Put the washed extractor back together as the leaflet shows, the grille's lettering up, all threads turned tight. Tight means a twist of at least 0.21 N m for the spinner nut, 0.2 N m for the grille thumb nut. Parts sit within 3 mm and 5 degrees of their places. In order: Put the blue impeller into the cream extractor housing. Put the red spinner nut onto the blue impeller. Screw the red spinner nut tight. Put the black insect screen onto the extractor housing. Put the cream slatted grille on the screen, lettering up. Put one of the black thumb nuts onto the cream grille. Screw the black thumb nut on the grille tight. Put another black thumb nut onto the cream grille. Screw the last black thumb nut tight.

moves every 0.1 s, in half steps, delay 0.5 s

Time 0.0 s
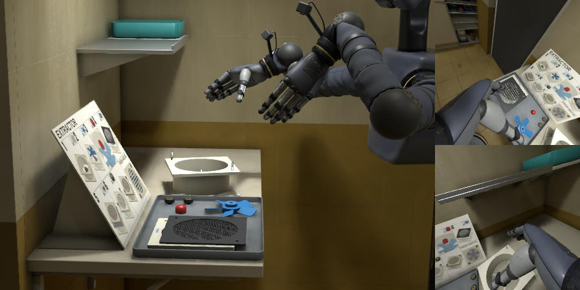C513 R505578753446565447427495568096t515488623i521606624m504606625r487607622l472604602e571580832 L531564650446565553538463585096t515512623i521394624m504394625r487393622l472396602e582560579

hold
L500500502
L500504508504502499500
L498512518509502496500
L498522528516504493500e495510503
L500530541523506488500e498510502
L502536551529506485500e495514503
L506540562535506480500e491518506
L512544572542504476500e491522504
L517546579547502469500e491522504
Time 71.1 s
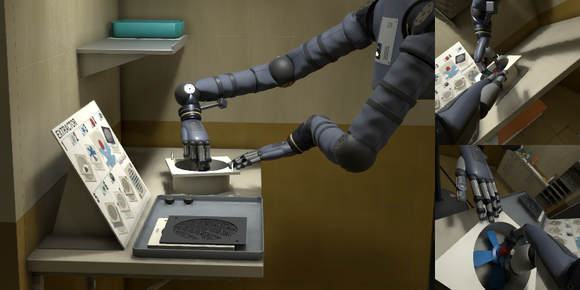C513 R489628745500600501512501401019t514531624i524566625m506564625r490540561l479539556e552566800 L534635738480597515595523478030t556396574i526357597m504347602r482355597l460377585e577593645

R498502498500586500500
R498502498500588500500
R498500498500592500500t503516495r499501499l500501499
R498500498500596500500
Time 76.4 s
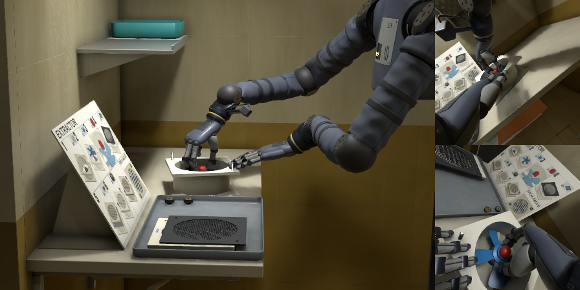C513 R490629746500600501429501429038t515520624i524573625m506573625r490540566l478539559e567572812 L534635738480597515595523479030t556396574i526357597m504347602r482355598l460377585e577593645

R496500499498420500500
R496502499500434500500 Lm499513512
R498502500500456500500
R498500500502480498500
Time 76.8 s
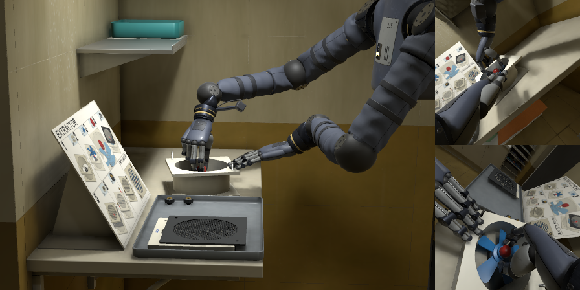C513 R490628746500600501485500401038t515520624i524573625m506573625r490540566l478539559e558569806 L534635738480597515595523479030t556396574i526357597m504347602r482355598l460377585e577593645

hold
R498502502500500500500
Lr500506505
hold
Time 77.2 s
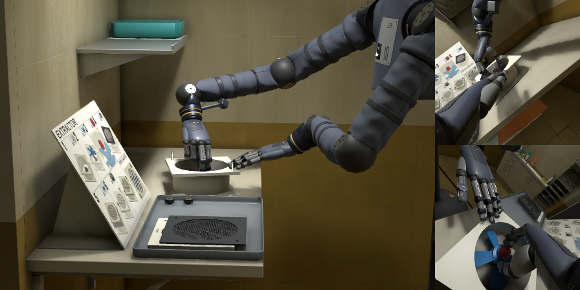C513 R489628745499600499533499405038t515520624i524573625m506573625r490540566l478539559e549567795 L534635738480597515595523479030t556396574i526357597m504347602r482355597l460377585e577593645

Rt500505500i500495500m500496500
Lm500514513r500507507
Rt500505500i500495500 Lr500506506
Rt500504500i500495500m500496500
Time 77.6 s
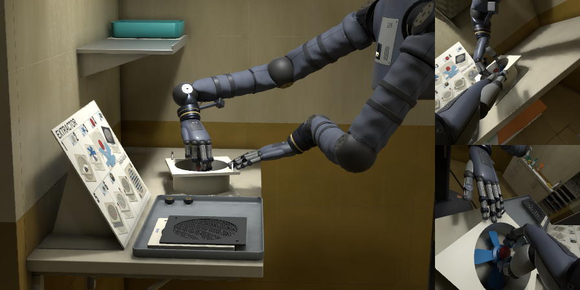C513 R489628745500600499535500406038t515520624i524573625m506573625r490540566l478539559e549566794 L534635738480597515595523479030t556396574i526357597m504346602r482355597l460377585e577593645

Rt500504500i500495500m500496500 Lr500506506
Rt500504500i500495500
Rt500504500i499500500m500496501
Rt500499500m500496501 Lr500505506
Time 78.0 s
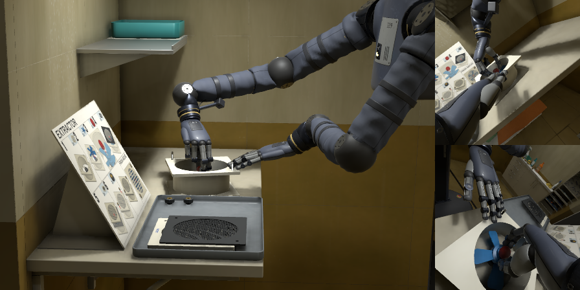C513 R489628745500600499535500406029t515525624i524568625m506570625r490540566l478539559e549566794 L534635738480597515595523479030t556396574i526357597m504347602r482356597l460377585e577593645

Rm500498500
Rt500509498i499493499m500497498r500500499 Lr500506507
Rt501517495i499489497m500494496r500500497l501500497 Lr500506507
Rt501512497i500492498m500496498
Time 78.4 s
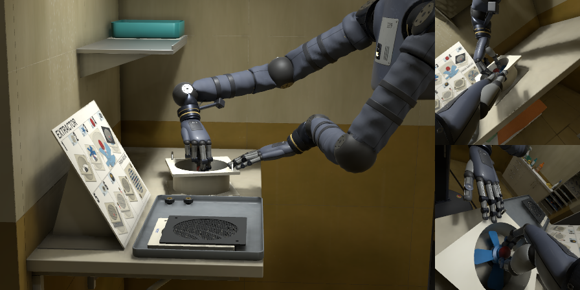C513 R489628745500600499535500406023t515528625i524565626m506566625r490540566l478539559e549566794 L534635738480597515595523479030t556396574i526357597m504347602r482356597l460377585e577593645

R498502502500514500500t501513497i499492498m500494498r500500497 Lr500505506
R500502502500536500500t502515496i499491498m499493498r500500497l501500498
R500502502500562500500t502517495i498490497m499492497l500500498
R499502504500586500500t503519494i498489497m499491497r500500497l500500498
R500502502500590500500t503521493i498488496m500490496r500500497l500500498 Lr499505505
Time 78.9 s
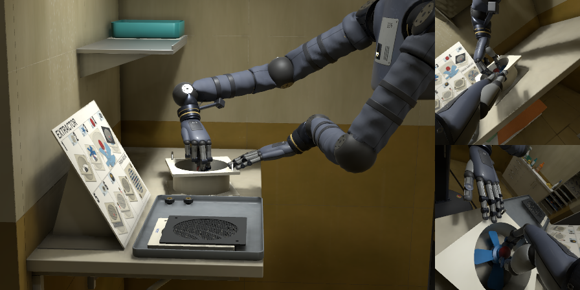C513 R489628745500600500535500406020t515529624i524564626m506565625r490540563l479539557e549566794 L534635738480597515595523479030t556396574i526357597m505347602r483355597l460377585e577593645

R500502502500576500500t504523492i498487496m500489496l500501498
R498502502498552500500i498486495r500501498l500501498
Rr500501498
R498502502500506500500l500501499
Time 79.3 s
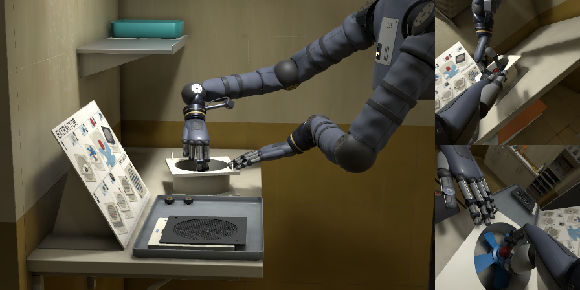C513 R489628745500600501493500400020t514530624i524564626m506565625r490540560l479539555e557569804 L534635738480597515595523479030t556396574i526357597m505347602r483355597l460377585e577593645

Lr500505506
Rr499501499l500501499
R498502502500512500500e502494509 Lm499514513
R498502502500534500500
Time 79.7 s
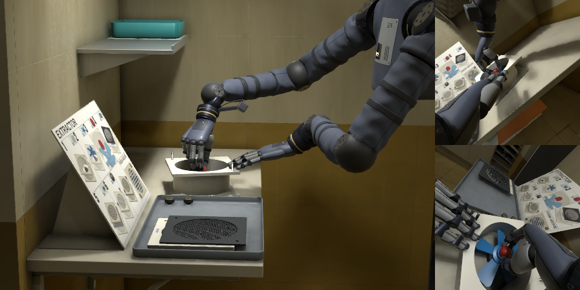C513 R490628745500600500455500411019t514530624i524564626m506565625r490541558l479540552e564571810 L534635738480597515595523479030t556396574i526357597m505347602r482355597l460377585e577593645

R498502502500548500500t505523492r500502499 Lr499506506
R500502502500552500500
R500502502500552500500
R498502502500554500500 Lr499505505
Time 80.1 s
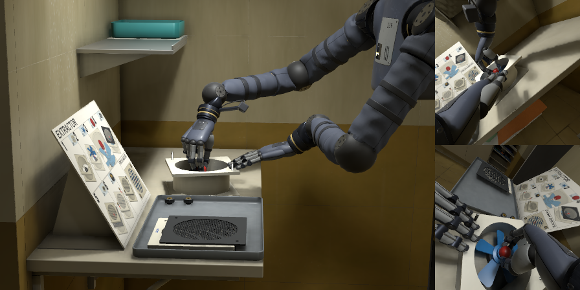C513 R490628745500600500452500412019t514530624i524563625m506564625r490541556l478541551e564570811 L534635738480597515595523479030t556396574i526357597m505347602r483355597l460377585e577593645

R498502502500554500500
R497502504500554500500t505521493i497488496m499490496 Lm499514513
R497502504500542500500t506523492i497487496m499489495
R497500504500522500500
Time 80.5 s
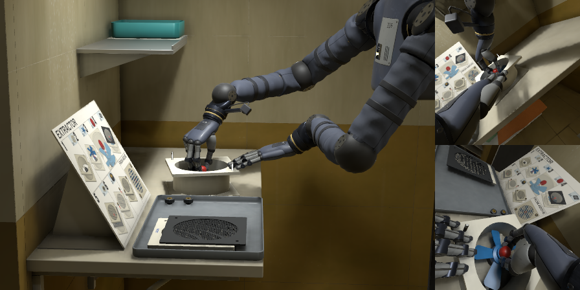C513 R490628745500600500424500435019t515530624i524564625m506565625r490543556l478542551e568572813 L534635738480597515595523479030t556396574i526357597m504347602r482355597l460377585e577593645

hold
Rt507523492
hold
R495502503500508498500
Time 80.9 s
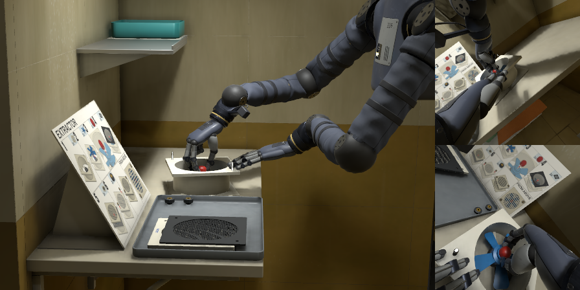C513 R490628745499600500406499466019t514530624i524563625m506565625r490543556l478542551e571578810 L534635738480597515595523478030t556396574i526357597m504347602r482355597l460377585e577593645

R497502504500526498500 Lr500506506
R497502504500538500500
R498502502502540500500 Lm499514514
R498500502502538500500
R498500502500538500500
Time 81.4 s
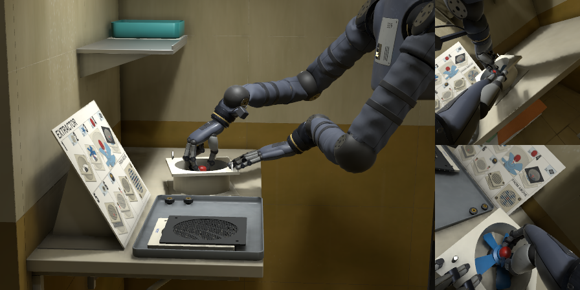C513 R490628745499600500405499469019t514530624i524562625m506565625r490543556l478542551e571578809 L534635738480597515595523478030t556396574i526357597m504347602r482355597l460377585e577593645

R498500502500530500500t509523491i498490496
R498500502500516498500 Lm498513513r499506507
hold
Lm498514513
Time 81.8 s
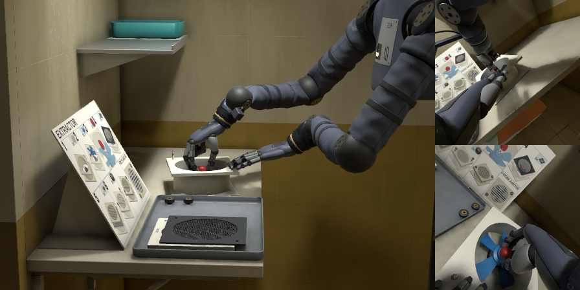C513 R490628745500600500400500495018t513530624i524561625m506565625r490543556l478542551e571583804 L534635738480597515595523478030t556396574i526357597m505346602r482355597l460377585e577593645

Lm498515513
Rt507514496i499494498m500492497
Rt501502500i500499500m500499500 Lm498514513r500506506
Rt500499500i500501500m500501500
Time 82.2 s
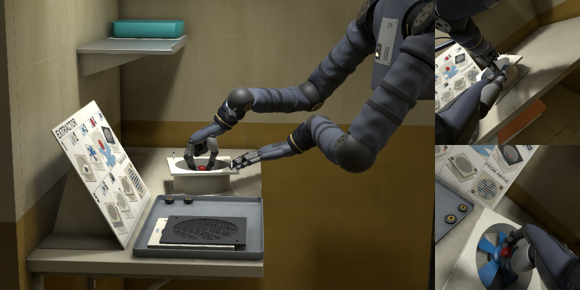C513 R490628745500600500401500512018t513530624i524560625m506566625r490543556l478542551e571585800 L534635738480597515595523478030t556396574i526357597m505346602r482355597l460377585e577593645

Rt500498500i500503500m500503500
Rt500497500i500504500m500504500
Rt500494500i500508500m500506500r500499501l500499501
R498502500500500500500t501493500i500510500r500499502
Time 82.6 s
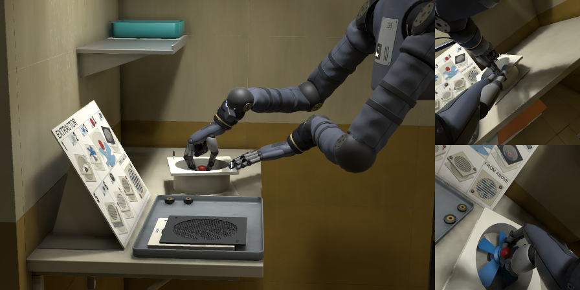C513 R490628745500600500401500512019t513529624i524561625m507566625r490543556l478542551e571585800 L534635738480597515595523478030t556396574i526357597m505347602r482355597l460377585e577593645

Rt502495500r500498506l501498505
Rr500499504l501499504
R500502500r500497504l501498504
Rr500499505l500500504 Lr500507507
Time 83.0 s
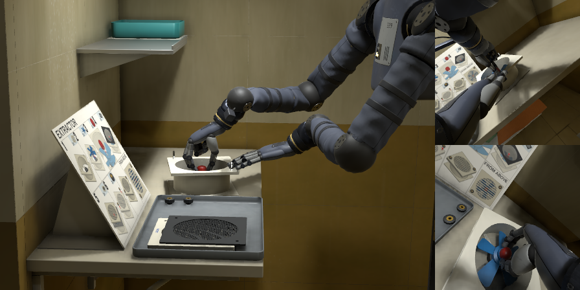C513 R490628746500600500401500512027t513526624i524565625m507570625r490543556l478541551e571585800 L534635738480597515595523478030t556396574i526357597m504346601r482355597l460377585e577593645

Rl500500504
hold
hold
R499502504r500500501
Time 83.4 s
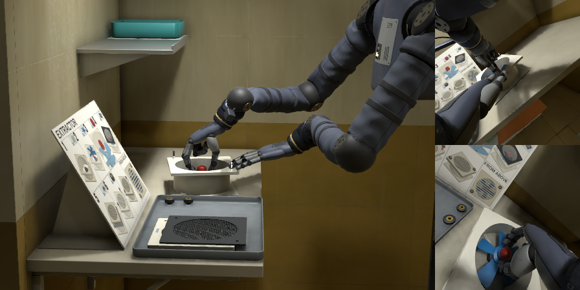C513 R490628745500600500401500512037t514521624i524573625m506573625r490541561l479539556e571585800 L534635738480597515595523478030t556396574i526357597m504346601r482355597l460377585e577593645

R501500506 Lm498515514
R499500506
hold
hold
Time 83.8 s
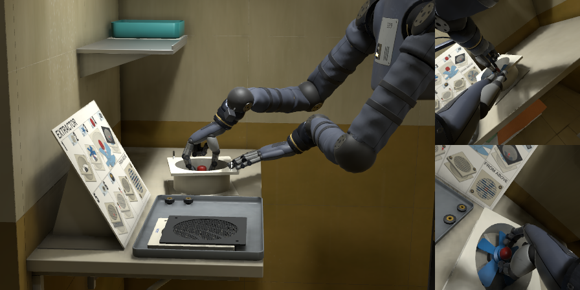C513 R490628745500600500401500512038t515521624i524573625m506573625r490540565l478539559e571585800 L534635738480597515595523478030t556396574i526357597m504346602r482355597l460377585e577593645

hold
Rt500504500i500496500m500495500 Lr500506507
hold
Rt500504500m500495500
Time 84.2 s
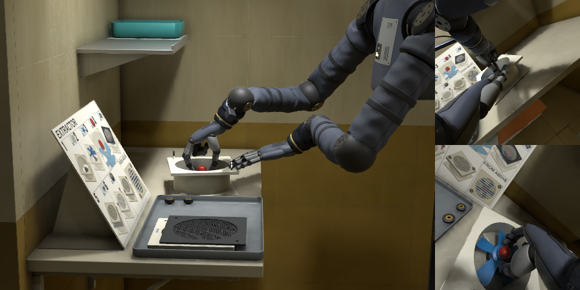C513 R490628746500600500401500512038t515521624i524573625m506573625r490540566l478539560e571585801 L534635738480597515595523478030t556396574i526357597m504347602r482355597l460377585e577593645

Rt500504500i499496500m500495500
Rm500495500
Rt500503500i500496500m500495500
Rt500504500i500497500m500499499
Ri500496500m500500499
Ri500499500m500497499 Lr500506506
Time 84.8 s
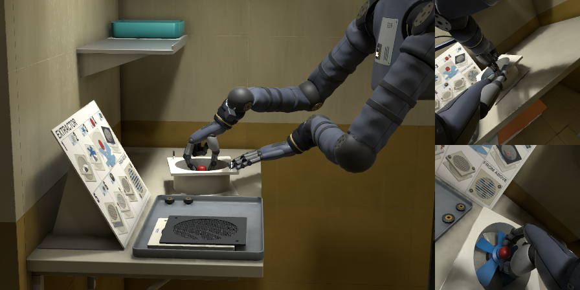C513 R490628746500600500401500512029t515525624i524569625m506568625r490540566l478539560e571585801 L534635738480597515595523478030t556396574i526357597m504347602r482355597l460377585e577593645

Rt501511497i499496499m499492498r500500498l501500498
Rt502516495i499493498m499489497r500500497
Rm500491497l501500497 Lr500506507
R500500500500510500500t501516496i499491498m500491497r500500497
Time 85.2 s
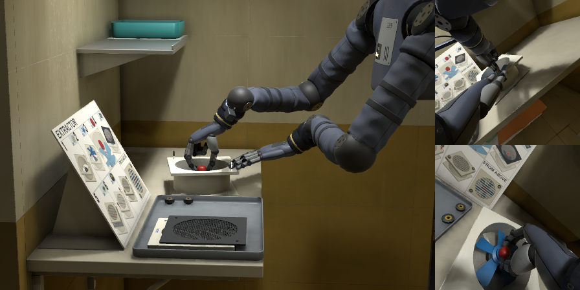C513 R490628746500600500401500512023t515528624i524566625m506566625r490540566l478539560e571585801 L534635738480597515595523478030t556396574i526357597m504347602r482355597l460377585e577593645

R498500500500530500500r500500497l501500498
R498502498500542500500l500500498 Lr500505505
R498502500500546500500t503515495r500500497l500500498e488514459 Lm498515514r500505506
R498502500500548498500t505517494m500490496l500500498 Lr500505505
R498500500500548498500t507519494i498491497m500489496r500501497l500501498
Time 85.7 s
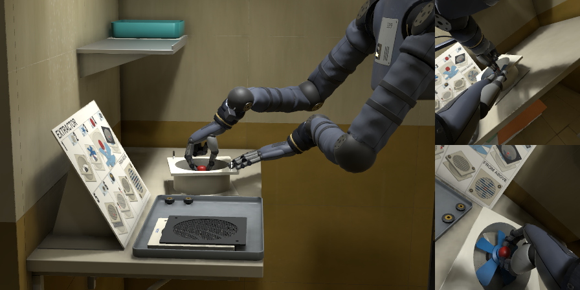C513 R490628746500600500401500513020t515530624i524565625m506563625r490540563l479539557e571585800 L534635738480597515595523478030t556396574i526357597m504347602r482355597l460377585e577593645

R498500498500536500500t508521493i498490497m499488495l500501498 Lr500507507
R498500498500518500500t509522492i498490496r500501498l500501498 Lm498514514r500505505
Rt511522492m499487494r500501498 Lr500505505
Rl500501499 Lr500505504
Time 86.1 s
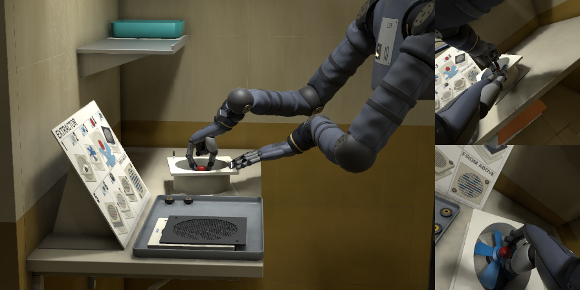C513 R490628746500600500409500542018t511530624i524564625m506563625r490540560l479539555e569588792 L534635738480597515595523478030t556396574i526357597m504346602r482354597l460377585e577593645

Lr500505503
R498500500500510500500t513521493m499486494r499502499l500501499 Lr500504503
R498500500500524500500 Lm498513512r500503502
R498500498500534500500 Lr500504502
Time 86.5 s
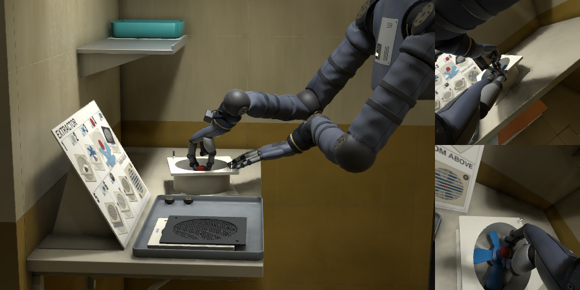C513 R490628746500600500420500560017t509531623i524563625m506563626r490541557l478541552e568590787 L534635738479597515595523478029t556396574i526357597m504347603r483356599l460377585e577593645

R496500497500538498500 Lm498513513
R496500497500532498500t514522492i497489497 Lm498513512r500503502
R496500497500516500500 Lm498513512r499500500
Rt516522492m499488495 Lm498513513r500504505
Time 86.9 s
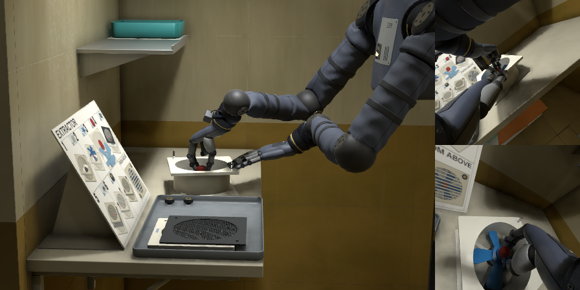C513 R490628746500600500423500563017t509531623i524563624m507563625r490542556l478542551e568590785 L534635738480597515595523478030t556396574i526357597m504347603r482356598l460377585e577593645

Lm498515514
Lm498516515r500505506
R496500497t509511497i498494498m500495498 Lr500505506
Rt499500500i500499500m501501500 Lr499502503
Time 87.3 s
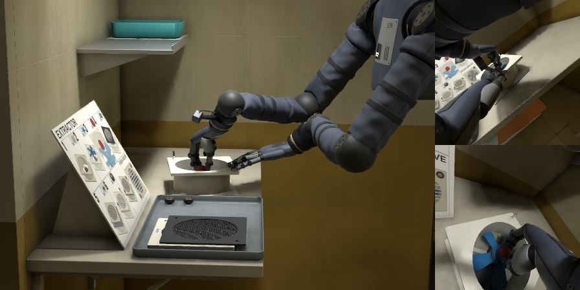C513 R490628746500600500439500579017t509531623i525564625m506562625r490543556l478542551e566591778 L534635738480597515595523478030t556396574i526357597m504346601r482355596l460377585e577593645

Rt500498500i500501500m501502500 Lm499516514r500502504
Rt500497500i500502500m500503500 Lr500503504
Rt501496500i500504500m500504500 Lr500506506
Rt503492501i499508500m500509500r500499502l500499501 Lm498516515r500506506
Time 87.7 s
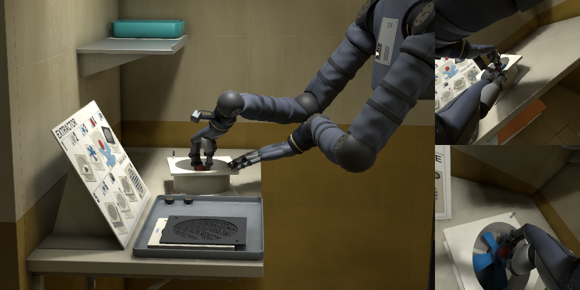C513 R490628746500600501439500579016t509531623i524564625m505561625r490543556l478542551e566591778 L534635738480597515595523478030t556396574i526357597m504346601r482355596l460377585e577593645

Rt504492501i499509500m501510500r501497503l501497503 Lm498517515
Rt505494501i499504500r500498506l500499504 Lr500506507
Rm500502500r500499504l501499503
Rr500500503l501500506 Lm498517515r499506506
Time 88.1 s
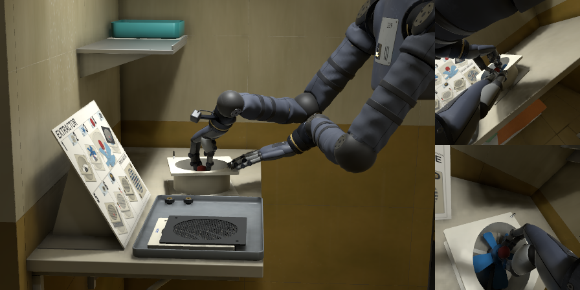C513 R490628746500600500440500580023t508528623i525567625m506565625r490543556l478542551e566591778 L534635738480597515595523478030t556396574i526357597m505346601r483355597l460377585e577593645

Rt501500500r500500502 Lm498517516r499505506
Rt501500500r500500502
Rr500500502
Rr500500502 Lm498516515
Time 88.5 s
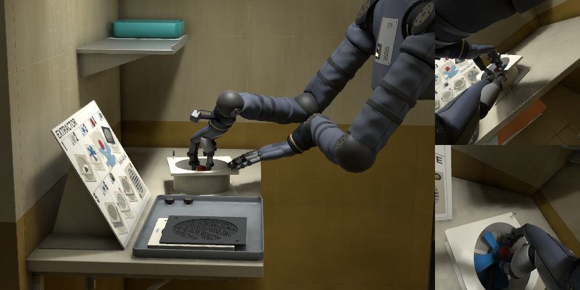C513 R490628746500600500439500580039t513521624i524574625m506575625r490540561l478540554e566591778 L534635738480597515595523478030t556396574i526357597m505347602r483355598l460377585e577593645

Rr500500502 Lr499506506
Rr500500502
Lm498515514
R498502500500498500500 Lr499504504
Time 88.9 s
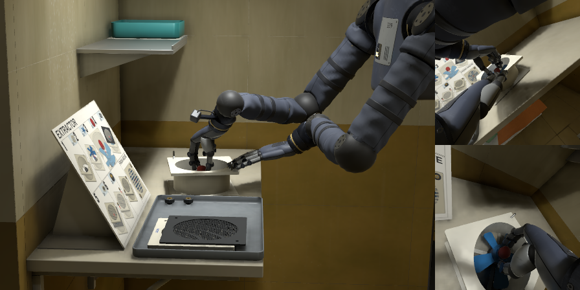C513 R490628746500600500439500580038t515520624i524573625m506574625r490540564l479540559e566591778 L534635738480597515595523478030t556396574i526357597m504347602r482355598l460377585e577593645

R498502500500496500500
R498502500500488500500 Lm498515513r500505504
R498502502500476500500e504494529
R500502502500462500500
R500500502500446500500
R500502502500436498500 Lr499504504
R500502502498434500500
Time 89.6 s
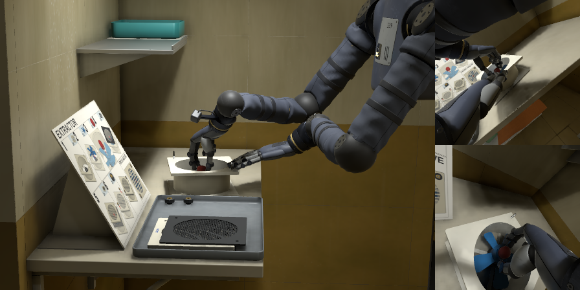C513 R490628746500600500438500578038t515520624i524573625m506574625r490540566l479540559e566591779 L534635738480597515595523478030t556396574i526357597m504347602r482355598l460377585e577593645

R500502502498434500500 Lr499503505
R500502502500434500500e509470565 Lm499515514r500503505
R498500502500438500500 Lr500505506
R498500502498450500500 Lr500504505
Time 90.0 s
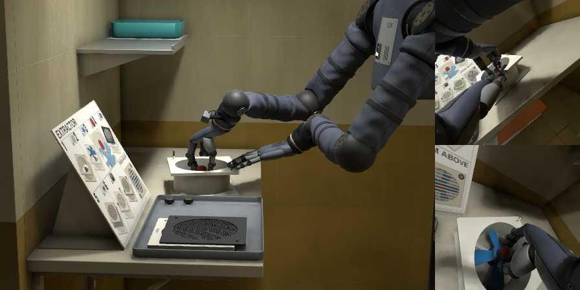C513 R490628746500600501416499554038t515520624i524573625m506574625r490540566l479540559e569589790 L534635738480597515595523478030t556396574i526357597m504347602r482356597l460377585e577593645

R498500502498466500500
Lm498515515r499504504
Lr499505505
Lr499506506
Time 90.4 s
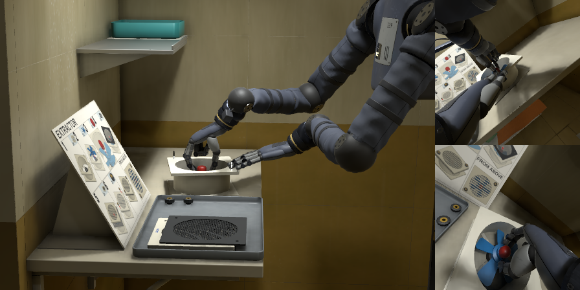C513 R490628746500600501400500508038t515520624i524573625m506574625r490540566l479540559e571583803 L534635738480597515595523478030t556396574i526357597m504346601r482354597l460377585e577593645

Lm498514513r499504504
Rt500505500i500495500m500495500 Lm498514513
Lr499504503
R498502500t500505500i500495500m500495500 Lr499504503
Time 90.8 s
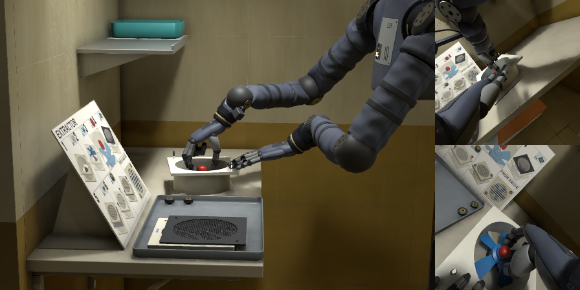C513 R490628747500600501401500488038t515520624i524573625m506574625r490540566l479540559e572581807 L534635738480597515595523478030t556396574i526357597m504346602r482355598l460377585e577593645

Rt500504500i500495500m500495500 Lr499503502
Rt500504500i500495500m500495500 Lm499513512r499502501
Rt500504500i500495500m500495500 Lr499501500
Rt500504500i500501500m501500500 Lr499501499
Rt500501500i500498500m500499500 Lm498513511r499500498
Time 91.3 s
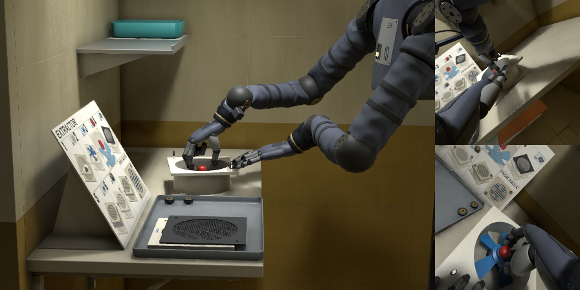C513 R490628747500600501401500488030t515524624i524569625m506569625r490540566l479540559e572581807 L534635738479597515595523478029t556396574i526357597m504347603r482356599l460377585e577593645

Rt501509497i499494498m500495497r500500499l500500499 Lr499499497
Rt502517495i498488497m499489496r500500497l500500497 Lr499498496
Rt502523492i498486496m499487495 Lr499498495
Rr500500497 Lm498515514r498498495
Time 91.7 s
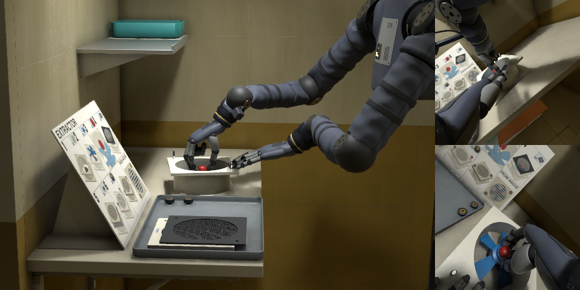C513 R490628746500600501401500488023t515528625i524566626m506565626r490540566l479540559e572581807 L534635738480597515595523478030t556396574i526357597m504347603r482355598l460377585e577593645

R498502500500510500500i498487496r500500497l501501498 Lr498498495
R498502500500528500500l501501498 Lr498497493
R500502500500542500500t503523492r500500497l500501498
R500502502500546500500t504523492m500488495r500500497l500500498 Lr500498496
R500502502500548498500 Lr501502503
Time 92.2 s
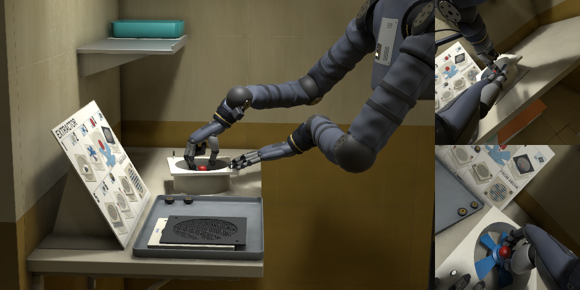C513 R490628746500600501401500488019t515530624i524564626m505564625r490540563l479540557e572581807 L534635738480597515595523478030t556396574i526357597m504346600r482353595l460377585e577593645

R500502502500548498500t508522492m500486494r500501497l500500498 Lm498516516r502505509
R500502502500538500500 Lr502505507
Lm498517516r501503504
R500500502502506498500t513521493r499501499l500501499 Lm497517516r500501501
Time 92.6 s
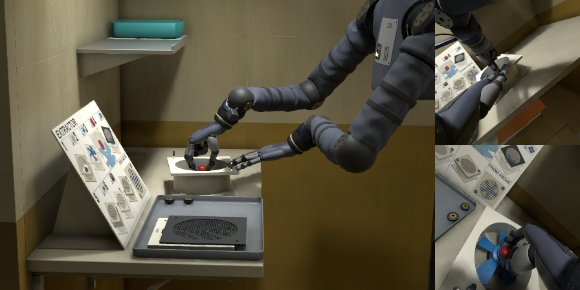C513 R490628746499600500401499514019t511531624i524563625m505565626r490540559l479541554e572585801 L534635738481597515595522478030t556396574i526357597m505345600r480350589l460377585e577593645

Lm497517516r500503503
Lm497517516
Rt512522492r500502499 Lr501503504
Rt506511497i498495498m500493497r500501500 Lm497518516
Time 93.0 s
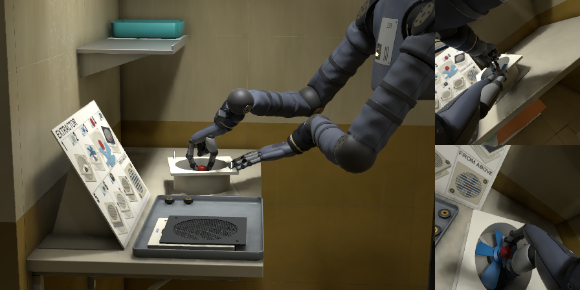C513 R490628746499600500408499538017t508532623i525562625m506565625r490541557l478541552e571588794 L534635738481597515595523478030t556396574i526357597m505346601r482353595l460377585e577593645

Rt499500500i500499500m500499500r500499500
Rt499498500i500502500m500501500 Lr501503504
Rt500497500i500503500m500502500r500499500
Rt500497500i500504500m500503500 Lr500502503
Rt502492500i500508500m500507500r500499502l500499501 Lr500502502
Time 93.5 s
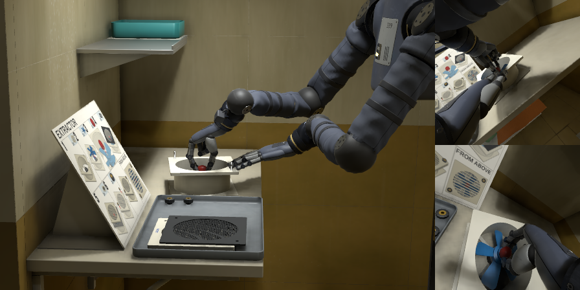C513 R490628746500600501408500539017t511531623i525562625m506565625r490543556l478542551e570588793 L534635738480597515595523478030t556396574i526357597m505346601r482354596l460377585e577593645

Rt503492501i499509500r500499504l500500503
Rt504494501m500503500l500499504 Lr501503503
Ri499502500r500500506 Lr501503503
Rl501497504
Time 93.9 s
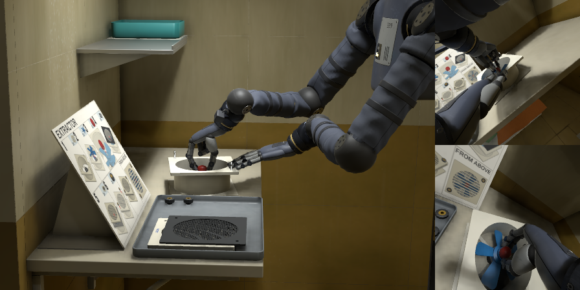C513 R490628746500600501408500539024t510528624i525566625m506568626r490541556l478542551e570588793 L534635738480597515595523478030t556396574i526357597m505347602r482354597l460377585e577593645

Rt501500500r500500504l501498503 Lr500502501
Rl501499503 Lm497516515
Rr500500502 Lr500502501
Lr500502500
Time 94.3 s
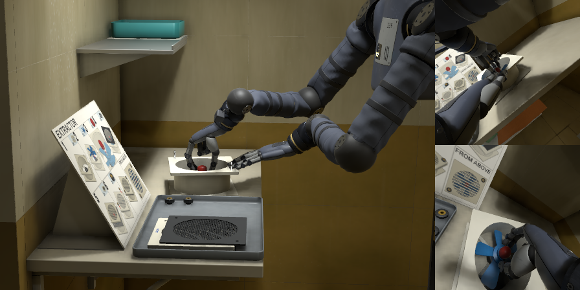C513 R490628746500600501408500539038t514520625i524574625m506573626r490540561l478541555e570588793 L534635738480597515595523478030t556396574i526357597m504347602r482355598l460377585e577593645

Rl500500501 Lm497516514r500501499
Rt501506500i500495500m501494500 Lm497515514r500500498
Lr501502500
Rt500506500i500495500m500494500 Lr500499497
Rt500505500i500495500m500494500 Lm498516515r500498497
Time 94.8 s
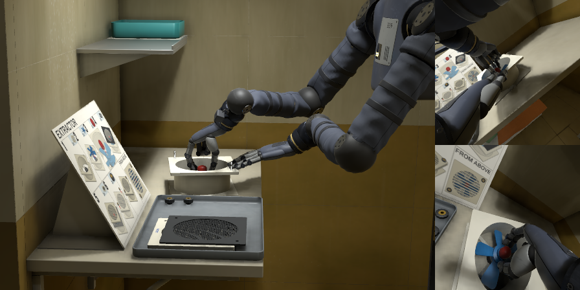C513 R490628746500600501408500539038t514520625i524573625m506573626r490540565l479539559e570588793 L534635738480597515595523478030t556396574i526357597m504347603r482355598l460377585e577593645

Rt500505500i500495500m500499499 Lm498517515r500501502
Rt500505500i500495500 Lr500499500
Rt500501500i499499500m500497499 Lr500500501
Rt501511496i499495498m499491497r500500499l500500499 Lr500501503
